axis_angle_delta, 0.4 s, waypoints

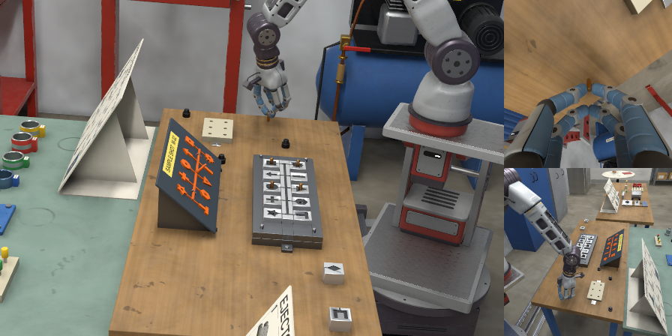R 415 -433 44, -27 11 -96, -39 -92 0, 4, tips 19 -7 146, 18 12 146, -18 7 146, -18 -6 146. Base. Camera 2455 261 967, -83 -30 -46, -38 92 8

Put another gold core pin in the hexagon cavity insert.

position: 10.6 5.9 7.8; rotation: -0.51 0.85 0.11 0.6; gripper: 0.0; thumb: 0.0 0.5 -0.2; index: 0.0 -0.7 -0.3; middle: 0.0 -0.6 -0.2; ring: 0.0 0.5 -0.2
base: 0.0 0.0 0.0
